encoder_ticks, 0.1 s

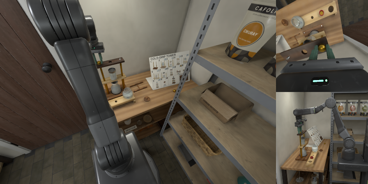R joints 1 33 64 0 83 -165, 603 -71 1067, -1 0 -100, 27 96 -1, 27. Torso joints 417. Base. Camera -96 -35 1458, 62 -29 -73, -43 -90 0
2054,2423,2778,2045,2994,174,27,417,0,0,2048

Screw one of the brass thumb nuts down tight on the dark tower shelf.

2054,2424,2779,2044,2989,414,0,417,0,0,2048
